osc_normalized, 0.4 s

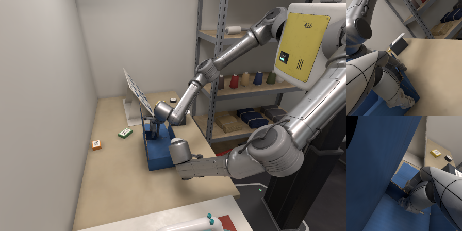R 703 -169 35, 15 12 -98, 15 -98 -9, 0, tips 18 45 133, 25 60 137, 6 58 134, -11 49 130. L 571 18 44, 6 -27 -96, 7 96 -26, 58, tips 12 -12 135, 27 -102 138, 6 -70 137, -12 -74 135. Base. Camera 643 725 700, -6 -86 -51, -100 7 0

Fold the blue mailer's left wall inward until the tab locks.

[0.000, 0.000, 0.000, 0.000, 0.000, 0.000, 1.00, -0.006, 0.000, 0.000, 0.000, 0.000, 0.000, 0.000, 0.000, 0.000, 0.000, 0.000, 0.000, 0.000, 0.000, 0.000, 0.000, 0.000, 0.000, 0.06, 0.000, 0.000, 0.000, -0.003, 0.056, 0.002, 0.000, 0.000, 0.000, 0.000, 0.000, 0.000, 0.000, 0.000, 0.000]
